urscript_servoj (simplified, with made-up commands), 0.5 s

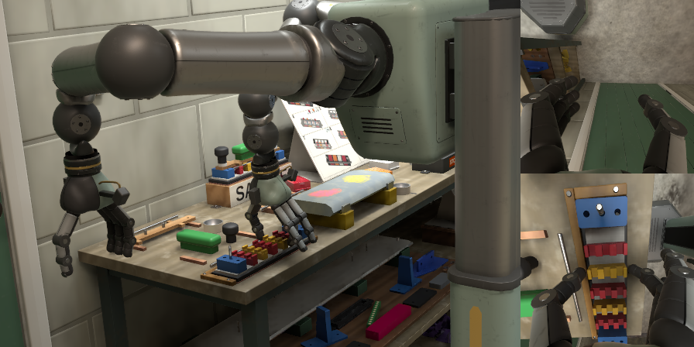R joints 100 1 -120 108 -66 2 15, 391 -10 39, 0 -13 -99, -100 0 0, 64, tips 0 -42 145, 23 82 143, 0 39 146, -23 88 140. L joints 133 79 -137 112 -82 6 27, 418 465 151, 1 -2 -100, 7 100 -2, 90, tips 0 58 146, 23 -51 147, 0 -50 147, -23 -51 147. Torso joints 787. Base. Camera -563 1248 585, 60 -76 -25, -80 -60 -6
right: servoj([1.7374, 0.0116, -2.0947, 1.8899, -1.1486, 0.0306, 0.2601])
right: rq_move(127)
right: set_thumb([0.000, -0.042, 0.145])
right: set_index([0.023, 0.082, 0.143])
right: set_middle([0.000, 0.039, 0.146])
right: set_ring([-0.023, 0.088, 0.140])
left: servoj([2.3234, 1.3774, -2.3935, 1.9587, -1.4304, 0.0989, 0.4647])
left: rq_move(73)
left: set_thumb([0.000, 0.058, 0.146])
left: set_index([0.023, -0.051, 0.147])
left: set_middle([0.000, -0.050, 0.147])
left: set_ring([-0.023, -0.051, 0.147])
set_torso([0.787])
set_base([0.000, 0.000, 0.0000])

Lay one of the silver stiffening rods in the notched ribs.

right: servoj([1.7859, 0.0535, -2.0376, 1.9185, -1.1846, 0.0992, 0.3071])
right: rq_move(117)
right: set_thumb([0.000, -0.044, 0.145])
right: set_index([0.023, 0.102, 0.130])
right: set_middle([0.000, 0.043, 0.146])
right: set_ring([-0.023, 0.103, 0.130])
left: servoj([2.2821, 1.3459, -2.3776, 1.9794, -1.3917, 0.0971, 0.1403])
left: rq_move(144)
left: set_thumb([0.000, 0.042, 0.146])
left: set_index([0.023, -0.029, 0.147])
left: set_middle([0.000, -0.028, 0.147])
left: set_ring([-0.023, -0.029, 0.147])
set_base([0.000, 0.000, 0.0003])
